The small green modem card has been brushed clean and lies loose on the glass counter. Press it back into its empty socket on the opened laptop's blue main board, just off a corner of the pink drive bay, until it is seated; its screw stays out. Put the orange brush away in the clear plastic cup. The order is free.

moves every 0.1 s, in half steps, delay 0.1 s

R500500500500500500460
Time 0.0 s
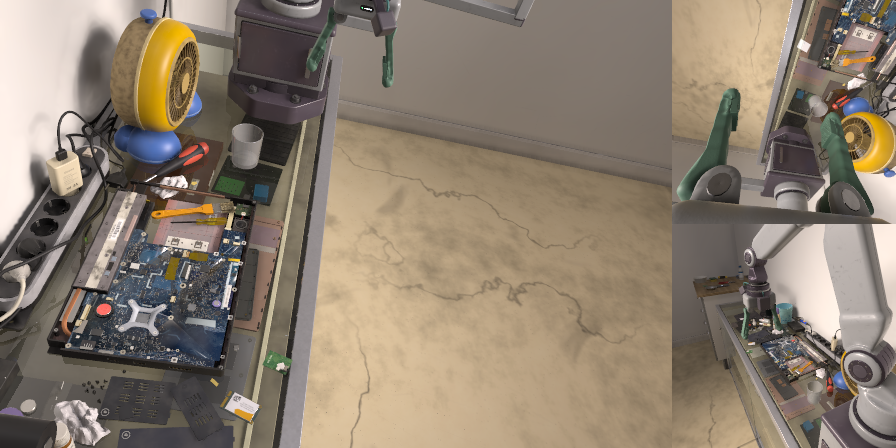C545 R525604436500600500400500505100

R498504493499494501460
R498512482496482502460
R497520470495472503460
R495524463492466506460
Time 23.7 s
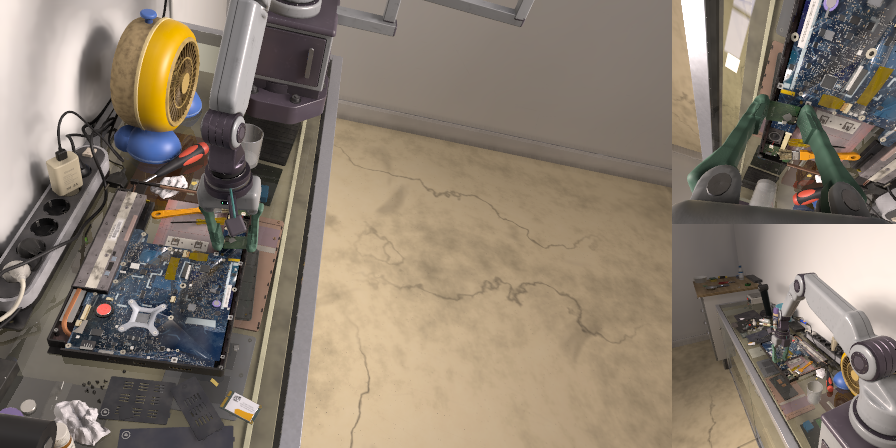C545 R491669400514599500401514499037

R499510499
R500508500
R500506500
R500506500
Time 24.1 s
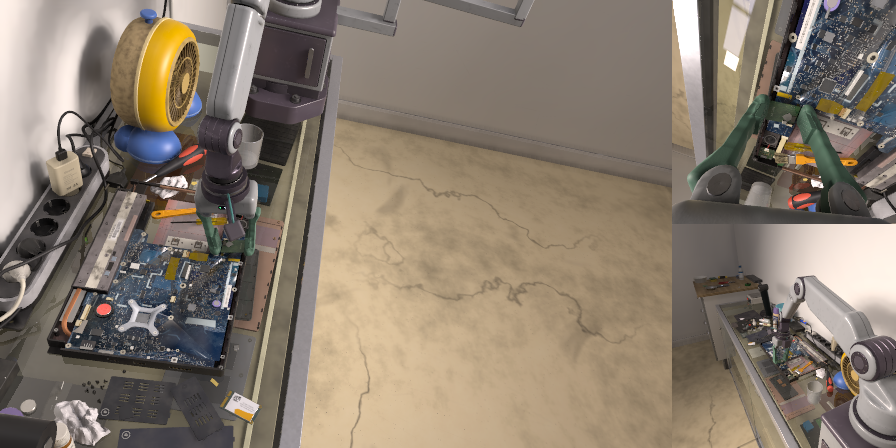C545 R491670400514599500401514498037

R500506500
R500504500
R500500500
hold
hold
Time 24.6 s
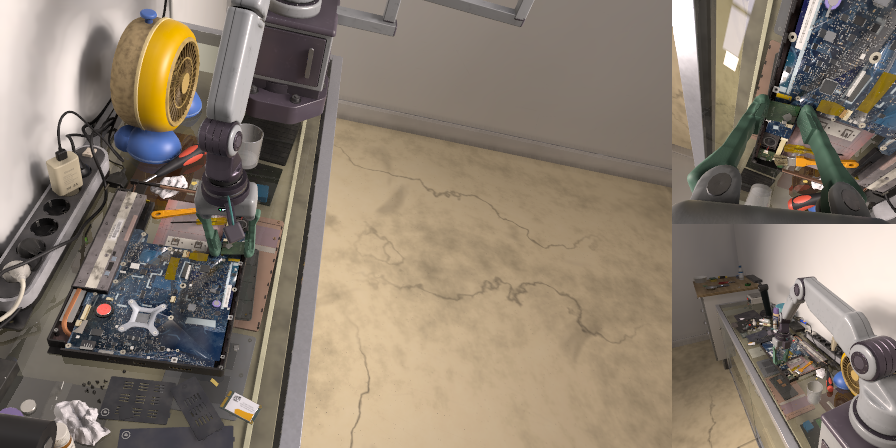C545 R491671400514599500401514498037

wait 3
R500500500500500500510
hold
R500500500
hold
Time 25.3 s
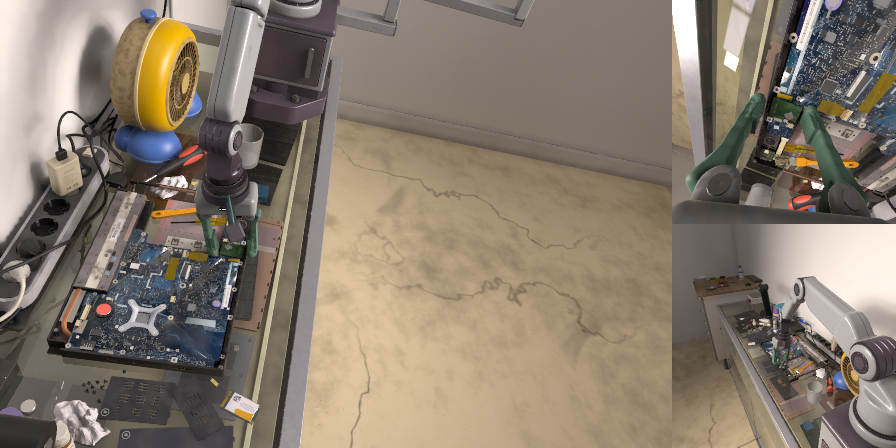C545 R491671400514599500401514498047

hold
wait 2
R500500500500500500494
hold
hold
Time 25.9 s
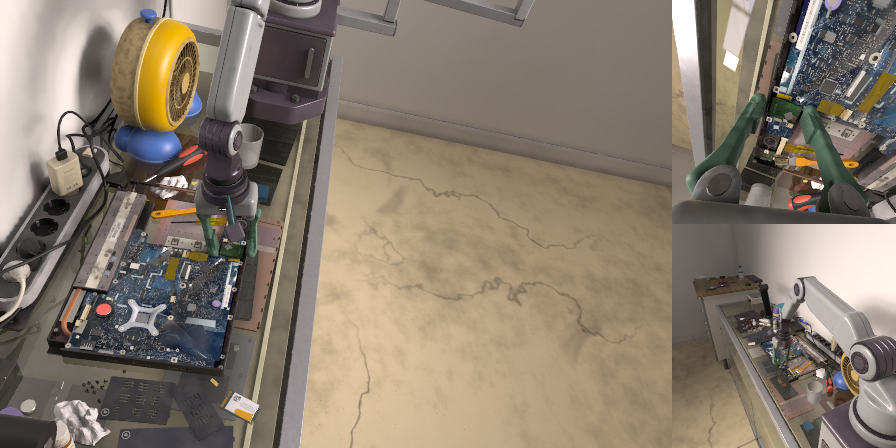C545 R491671400514599500401514498041

R500500500500500500503
R500494500
R499486501
R483488501502504507500
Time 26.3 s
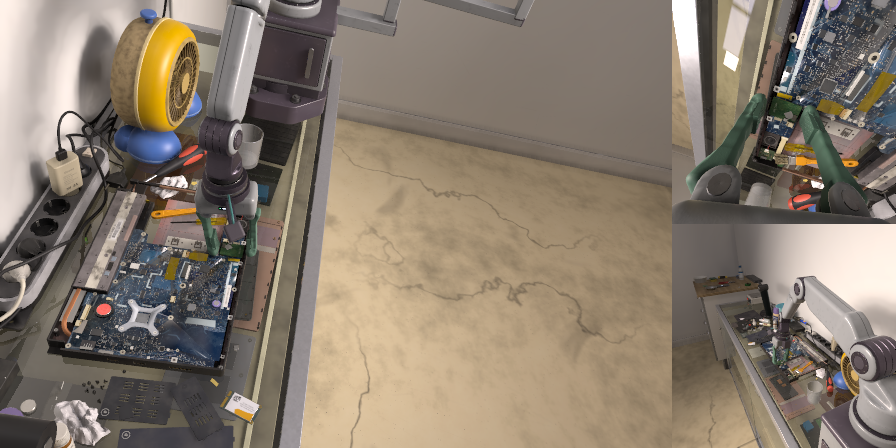C545 R491670400514599500401514498044

R463496502501508517500
R467500500499508516500
hold
hold
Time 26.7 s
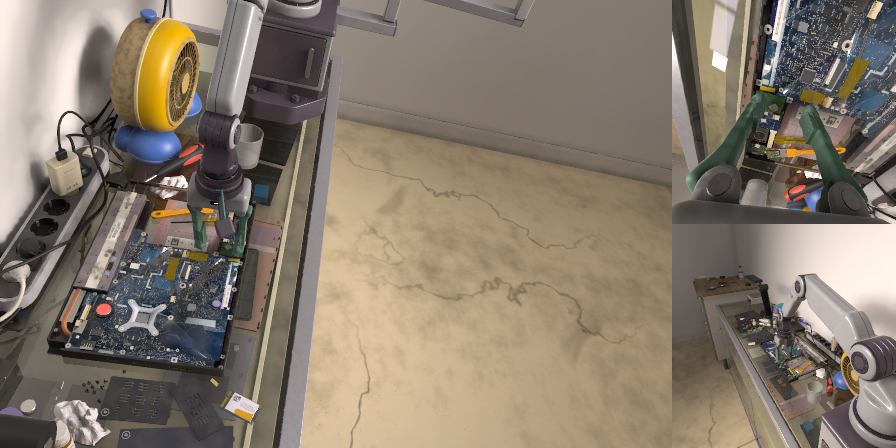C545 R485669400505600500400505502044

hold
R499502501
R494502500
R490504502
R487504502
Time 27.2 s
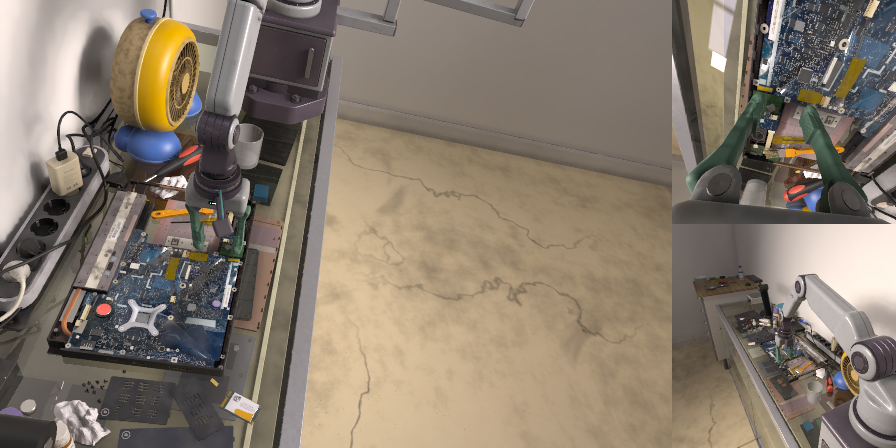C545 R484670400505600500400505502044

R490504502
R494504500
R499504499
R500500500
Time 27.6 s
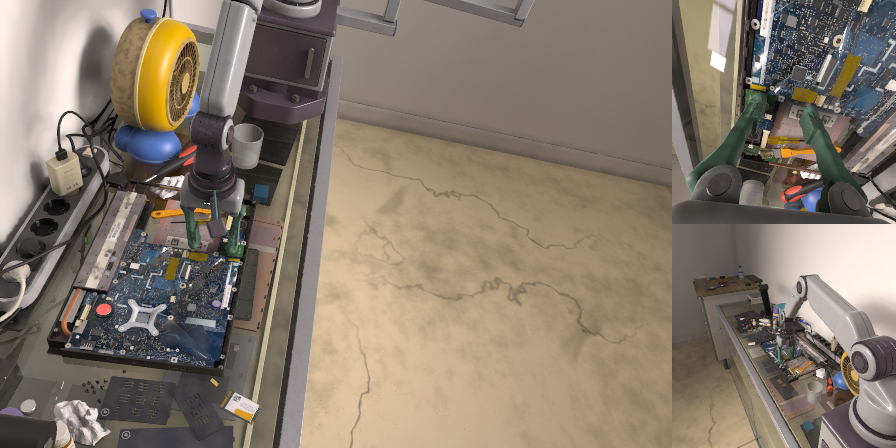C545 R483670401505600500400505502044

hold
hold
hold
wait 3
R500504500
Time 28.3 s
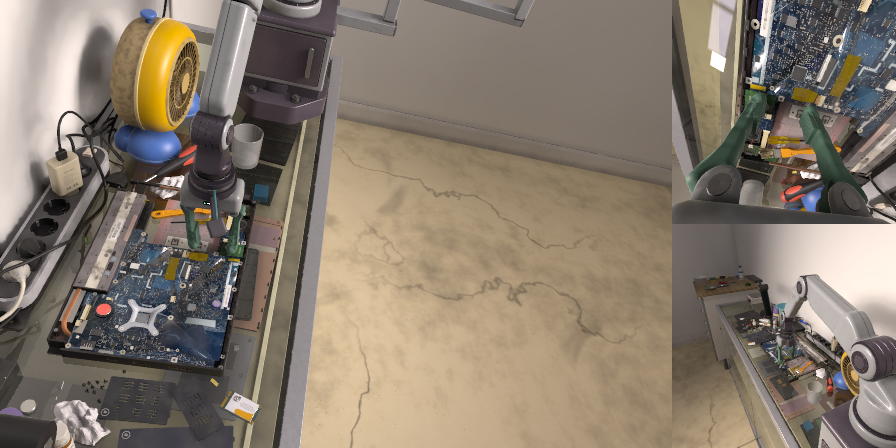C545 R483670401505600500400505502044

R500506500
R500510500
R500512500
R500512500
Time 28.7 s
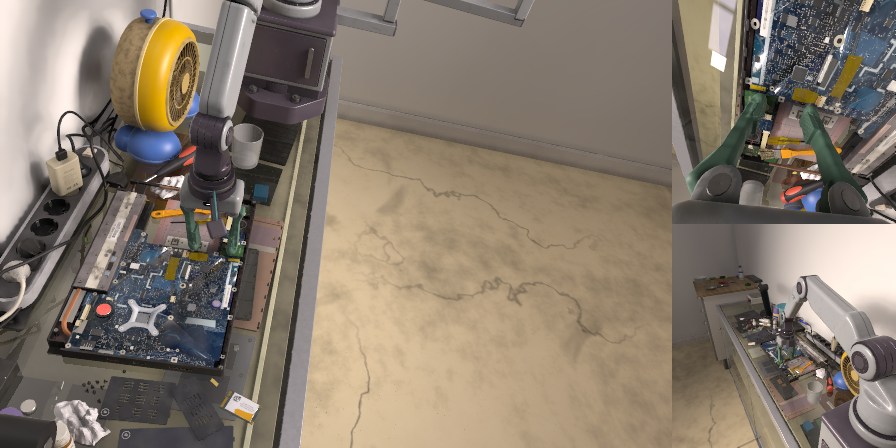C545 R483671401506600500400506502044

R500514500
R500516500
R500518500
hold
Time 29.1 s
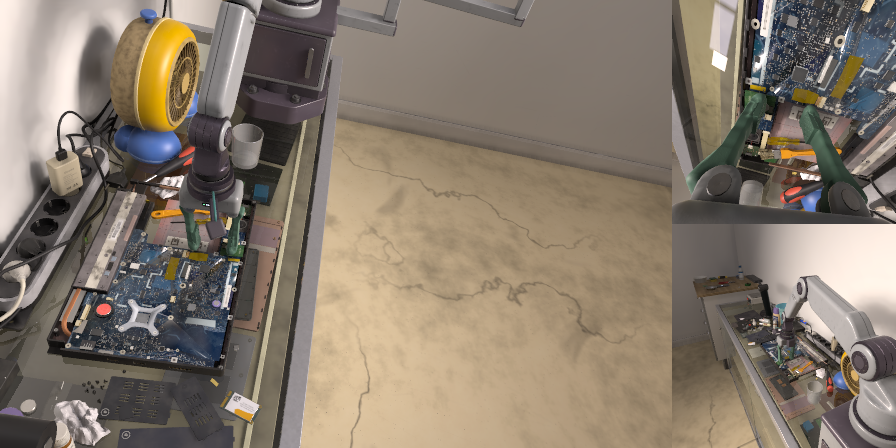C545 R483671401506600500400506502044

hold
R497500503499514507500
R493486507501528511485
R491478513501536511500
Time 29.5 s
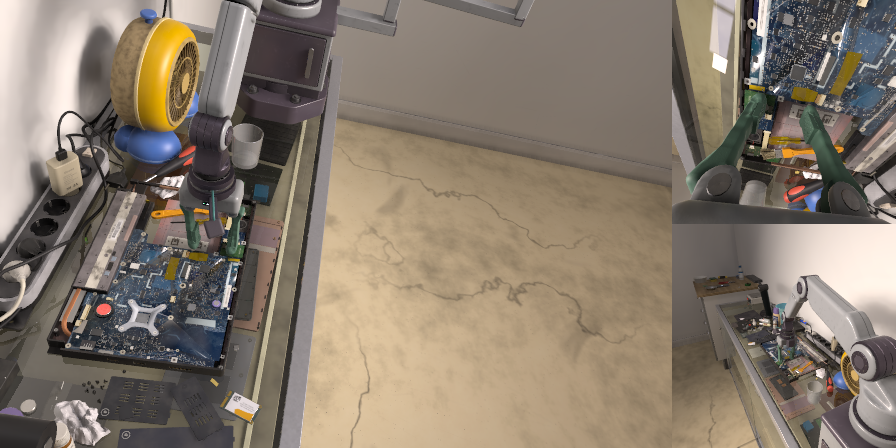C545 R482670401503600500401503512041

R488478519500538508500
R486486522500538503500
R484492524500538500500
R483496525500540500500
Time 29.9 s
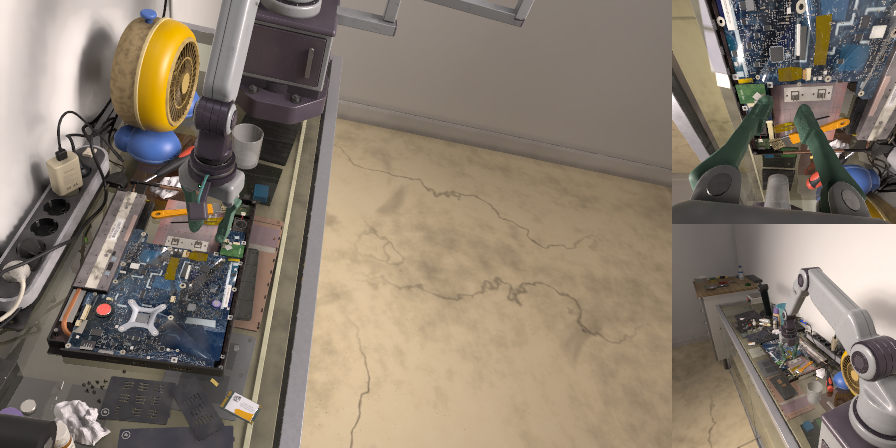C545 R480666405500600500407500536029

R483498528501540501500
R480500531500538500500
R480500531500538500500
R480500531500538500500
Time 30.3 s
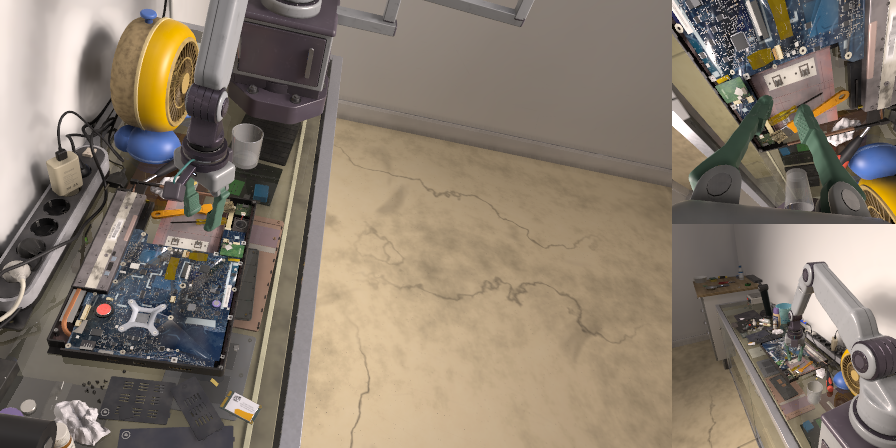C545 R475666412500600500423500564029

R482502529500538500500
R484504526500538500500
R487504523501540501500
R486508522501540501500
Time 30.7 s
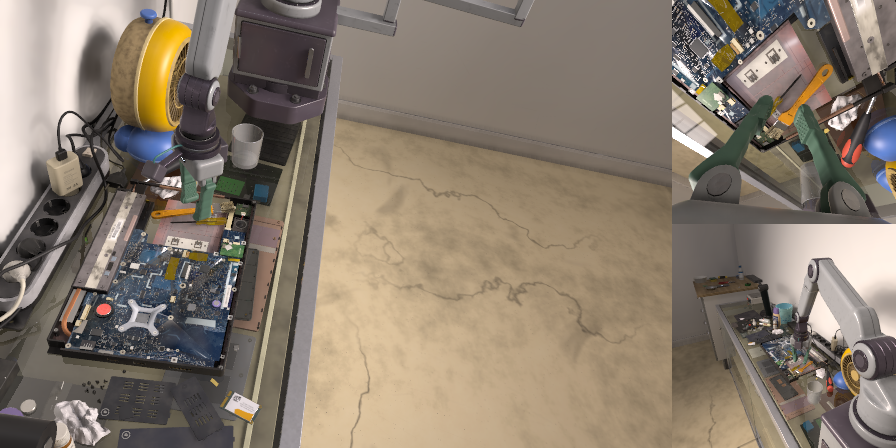C545 R472667418500600500445500583029

R487514521500538500500
R492518515500532500500
R496520507500526500500
R497512503500514500500
